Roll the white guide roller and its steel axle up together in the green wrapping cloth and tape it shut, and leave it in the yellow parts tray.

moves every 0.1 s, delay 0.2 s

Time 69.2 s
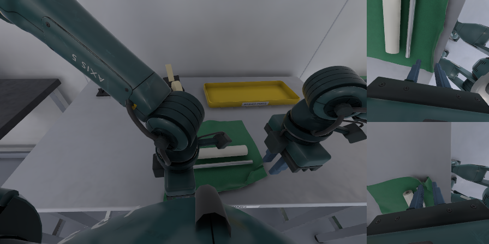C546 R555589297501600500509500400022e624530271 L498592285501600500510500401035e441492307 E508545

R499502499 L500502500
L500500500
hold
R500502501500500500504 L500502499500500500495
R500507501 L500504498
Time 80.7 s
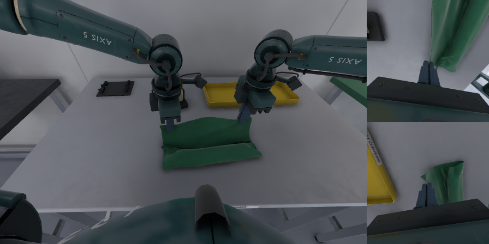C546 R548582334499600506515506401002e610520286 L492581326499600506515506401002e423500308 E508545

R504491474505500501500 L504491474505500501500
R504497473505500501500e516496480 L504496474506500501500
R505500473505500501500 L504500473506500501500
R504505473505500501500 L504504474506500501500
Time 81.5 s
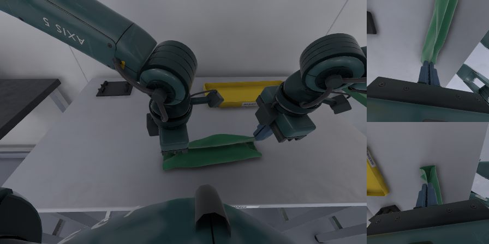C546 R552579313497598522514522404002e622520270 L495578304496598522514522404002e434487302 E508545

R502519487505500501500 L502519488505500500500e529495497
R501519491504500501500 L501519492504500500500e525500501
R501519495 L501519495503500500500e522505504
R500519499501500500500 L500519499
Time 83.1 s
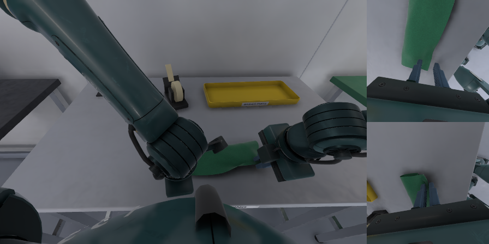C546 R553591304496596526514527405017e626526267 L497591296495596527514528405037e449488303 E508545

R512470527491499504500e500490495 L513481501492490498500
R516472539492499505500e499493499 L523485508492481496500
R518476545492499506500 L531492513492474495500
R519479549492499507500 L536498516493470496500e521508506
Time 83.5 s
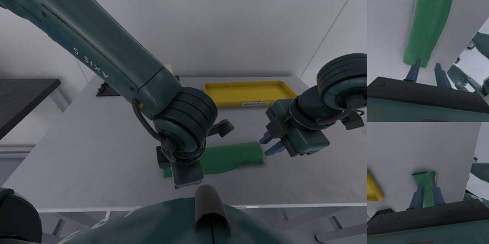C546 R558580313491599515514516402022e626522265 L502584297496598517530518406037e444488304 E508545

R520483550493499507500 L537502517493470496500e525509506
R520488550493499507500 L534504515494473496500e521511507
R519492549493499507500 L529505513495476496500
R515495540495499506500 L520505510497483497500
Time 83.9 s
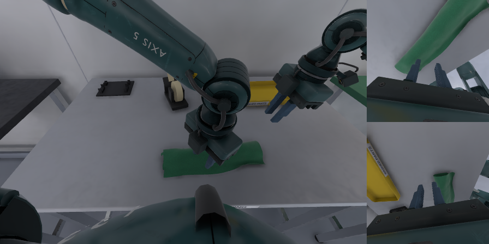C546 R566572335481598502514505401022e621522273 L517584304497600505568506426037e454493307 E508545

R512497529497500504500 L513503506498489498500
R507499515 L507501503499494499500
R502500505500500500500
hold
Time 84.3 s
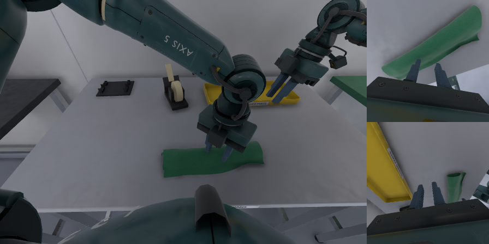C546 R571571347474597496515500401022e615523281 L524586307499600500580501441037e458496308 E508545

R500500500
hold
L500504500500501499500
L499508500
L499513502
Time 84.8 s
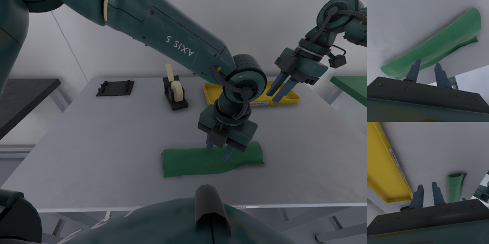C546 R571571347474597497515500401022e615523281 L524586307499600500580501441037e458496308 E508545

L500515504
L499511506
L499504509
L497504518
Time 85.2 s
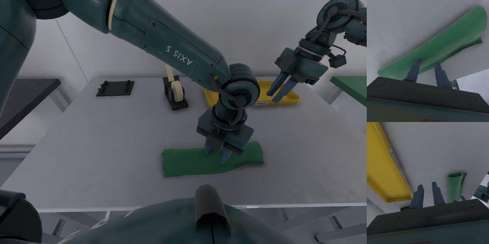C546 R571571347474597497515501401022e615523281 L524590308500600500580500440037e459498310 E508545

L495504527
L495504532
L495504531
L496503523
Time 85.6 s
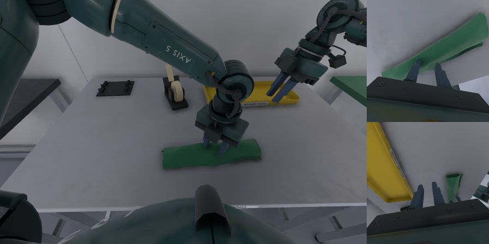C546 R571571347474597497515501401022e615523281 L522590316500600501580501440037e456501312 E508545

L498500513
L499491506
L499483501
L501485491
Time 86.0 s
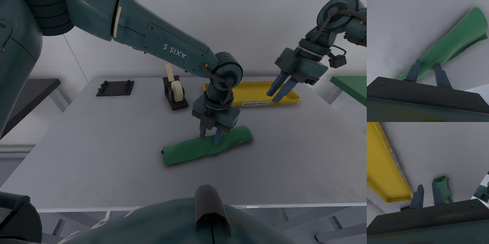C546 R571571347474597497515500401022e615523281 L521591324500600500580500440037e454503313 E508545

L503493481
L503498477
L503499479
L502500487e504494496
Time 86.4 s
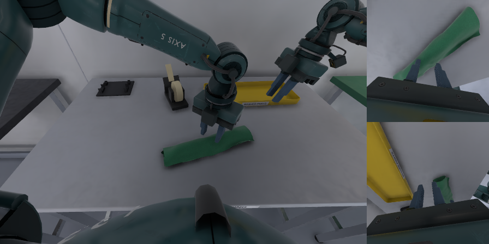C546 R571571347474597497515500401022e615523281 L522586319500600500580500440037e454499311 E508545

L501500495
hold
hold
L492504502499490500500
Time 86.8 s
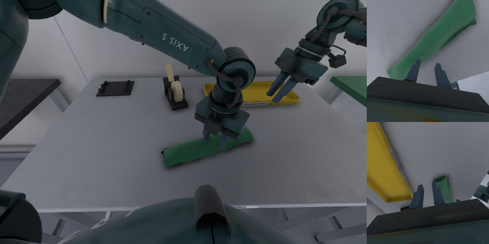C546 R571571347474597497515500401022e615523281 L522586314500600501580500440037e455498310 E508545

L486509505499481500500
L489514505500486499500
L495516504500495500500
L498510504
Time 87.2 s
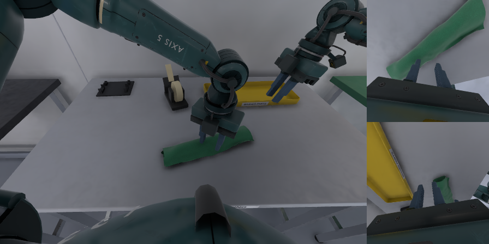C546 R571571347474597497515500401022e615523281 L519588316500600500589500454037e453498310 E508545

L498505505
L497504510
L495504514
L494504517
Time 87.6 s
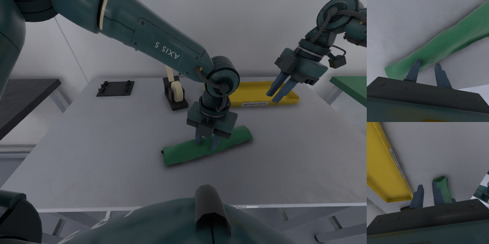C546 R571571347474597497515501401022e615523281 L518590318500600500590500456037e453499311 E508545

L494505517
L494505516
L495505515
L497503510
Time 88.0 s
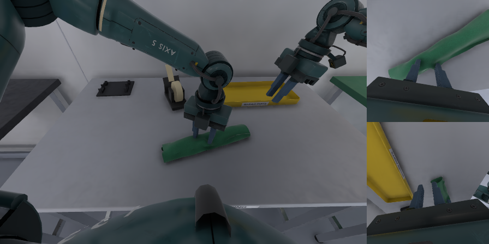C546 R571571347474597497515501401022e615523281 L516590325500600500590500456037e450501313 E508545

hold
hold
hold
hold
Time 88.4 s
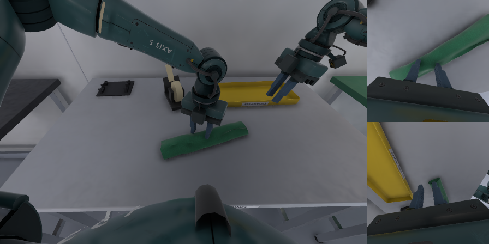C546 R571571347474597497515501401022e615523281 L515591328501600500590499456037e449502313 E508545

hold
L497504505
L496504510
L495504513
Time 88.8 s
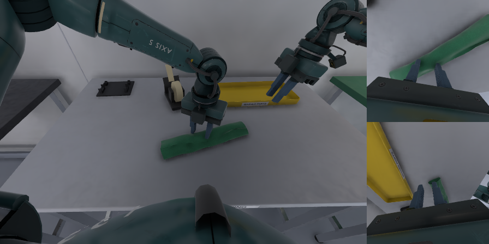C546 R571571347474597497515501401022e615523281 L515591328501600500590499455037e449502314 E508545

L495505512
L497504506
L498502503
L499494501
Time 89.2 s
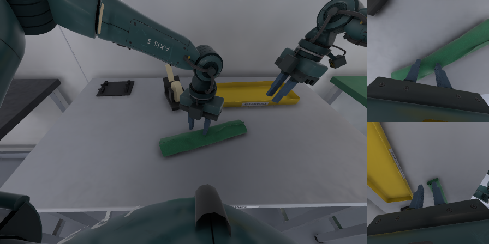C546 R571571347474597497515501401022e615523281 L513590333501600500590499456037e447503314 E508545

L499486501
L500487500
hold
hold
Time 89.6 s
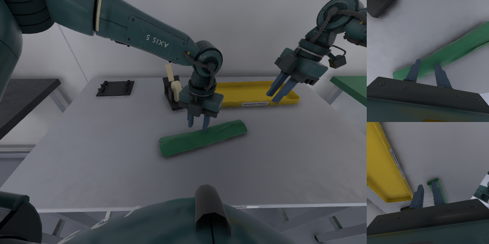C546 R571571347474597497515500401022e615523281 L513587333500600500590500456037e446501313 E508545

hold
R500500500500500500493 L496490510501503500506
L491479521502507500500
L486467533504511501500e489492495
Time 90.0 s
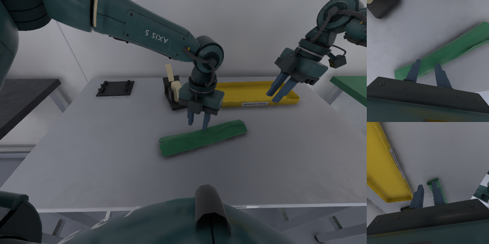C546 R571571347474597497515500401022e615523281 L512586333500600500589500455037e446501313 E508545

R498501499499500501500 L482460541505515501500e489492495
R486506496498498506500 L479459546506517501500
R471512493497496511500 L478464548506517501500
R454518488496493518500 L480472547505516501500
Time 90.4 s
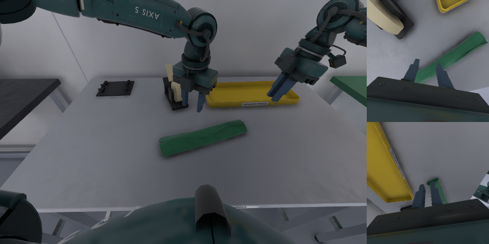C546 R570571347473596496515500401015e615524281 L506571348500600506580504440043e440499311 E508545

R444521485495492523500e497522508 L482480543505515501500
R441523484494492524500 L481487546506516500500
R447523486495492521500 L479490551507518500500
R465523490497495515500 L477494556507520499500
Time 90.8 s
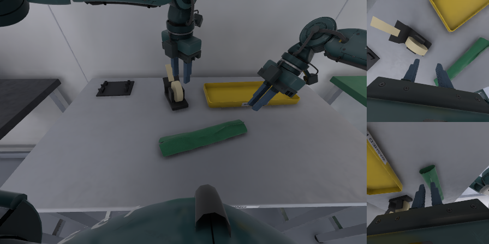C546 R550579342449585486525499403015e614533284 L497560368501599514563511423043e439502313 E508545

R485522496498498507500 L477496556507520499500
R495518499 L481498547507516499500
R499512500500500501500 L487500534505512499500
R501506500 L493500518503507499500
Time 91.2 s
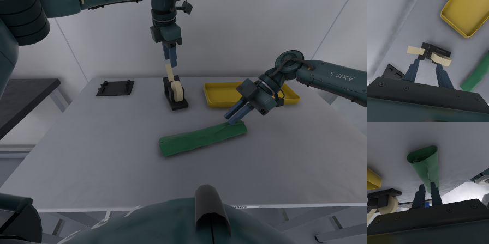C546 R537588338436574478531500405015e612542287 L487557391507597523540518410043e441510317 E508545

hold
hold
hold
hold
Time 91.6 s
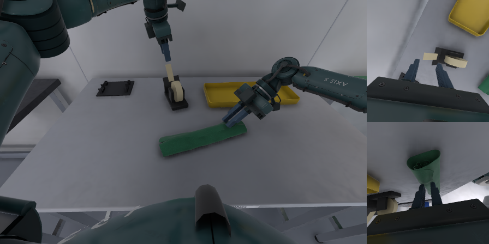C546 R537590338435573479531500405015e612542287 L485557398510596525533521408043e443513318 E508545

hold
L501500501
hold
hold
hold
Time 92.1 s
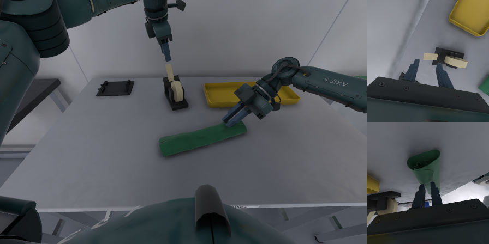C546 R537590338435573479531501405015e612542286 L485557398510596525533521408043e444513318 E508545

L501510504
L501519506500499501500
L501523507
L501522507
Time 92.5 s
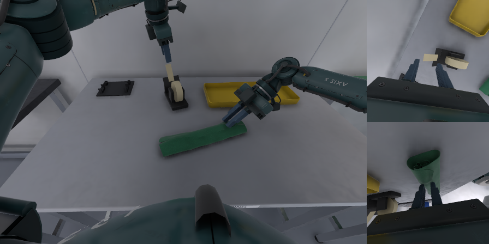C546 R537590338435573479531501405015e612542286 L485561399509596525533521408043e445515319 E508545

L502521507
L502518505
L501510503
hold
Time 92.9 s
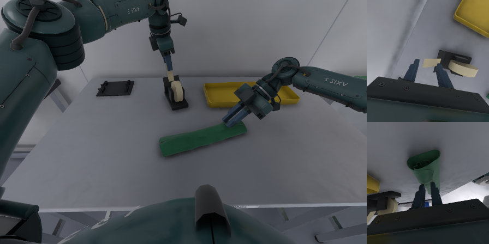C546 R537590338435573479531501405015e612542286 L486570401509596525534521408043e447520321 E508545

L500500501
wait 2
L500500500500500500460
L500500500500500500460
L500500500500500500460
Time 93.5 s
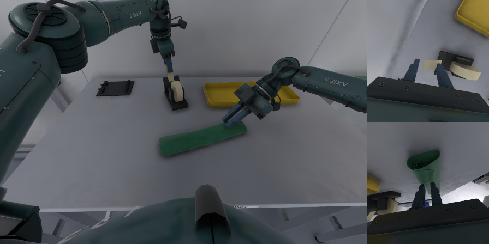C546 R537590338435573479531501405015e612542286 L486571402509596526534521408043e447520321 E508545

L500501500500500500467
hold
L500500501
hold
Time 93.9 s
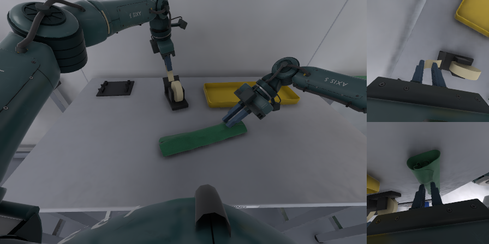C546 R537590338435573479531501405015e612542286 L486571402509596526534521408011e447520321 E508545

hold
L500499499
L502492496
L503484493
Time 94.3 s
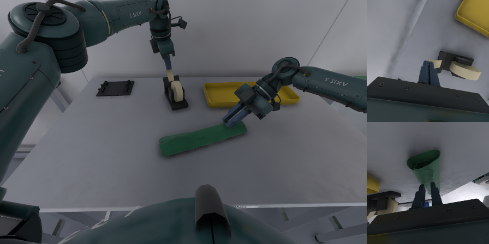C546 R537590338435573479531501405015e612542286 L486571402509596526534521408001e447520321 E508545

L503480491
L503477492
L503474491e498481495
L504476490
